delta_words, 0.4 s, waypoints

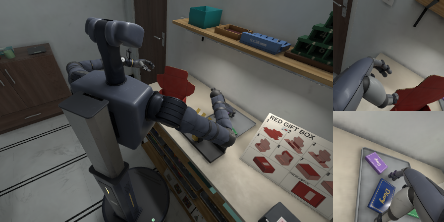R 424 776 820, 0 100 0, 100 0 8, 96, tips 15 -12 123, 23 106 124, 6 106 125, -10 40 66, -21 39 59. L -105 585 1136, 84 44 -31, -35 0 -94, 49, tips 15 -14 124, 24 -79 125, 6 -79 125, -10 -40 66, -22 -39 59. Base. Camera 807, 2 67 74, 100 -2 0

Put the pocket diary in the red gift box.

R down 13 tipaway 0t500500500i500500500m500500500r500500500l500500499 L right 0 close 1t500500500i500500500r500500500l500500500
